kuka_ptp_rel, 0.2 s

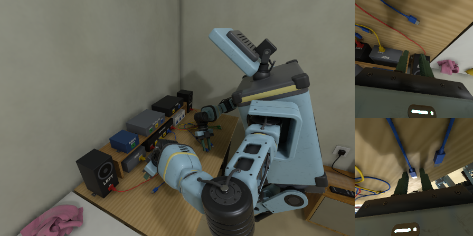R joints 70 26 -72 108 78 -84 -65, 323 -18 17, -37 33 -87, -67 -74 0, 29. L joints 108 86 -97 126 58 -57 49, 460 409 139, 50 0 -87, 0 100 0, 28. Torso joints 421. Base. Camera 105 805 706, 41 -78 -48, -89 -46 -1

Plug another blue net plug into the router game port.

R: PTP_REL {A1 0.00, A2 0.06, A3 0.01, A4 0.05, A5 0.02, A6 -0.01, A7 -0.01}
R: GRIP(1.2)
